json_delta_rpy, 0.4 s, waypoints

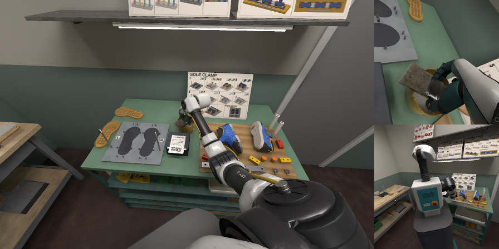R 600 -347 87, 0 -1 -100, 99 13 0, 49, tips 15 14 125, 23 78 126, 6 78 126, -10 40 66, -22 39 59. Base. Head -30 45. Camera 66 -45 670, 61 -35 -71, -50 -87 0

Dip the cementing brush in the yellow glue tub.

{"arm": {"position": {"x": -0.1, "y": -0.1, "z": 0.0}, "grip": 0.33, "thumb": {"thumb_x": 1.9, "thumb_y": 20.4, "thumb_z": -3.9}, "index": {"index_x": 0.1, "index_y": -9.9, "index_z": -1.9}, "middle": {"middle_x": -1.0, "middle_y": -10.4, "middle_z": -2.9}, "ring": {"ring_x": 0.0, "ring_y": 0.0, "ring_z": -3.0}, "little": {"little_x": 0.0, "little_y": 0.0, "little_z": -2.0}}, "base": {"forward": 0.0, "left": -0.1, "turn_left": 0.0}, "head": {"pan": 0.1, "tilt": 0.0}}
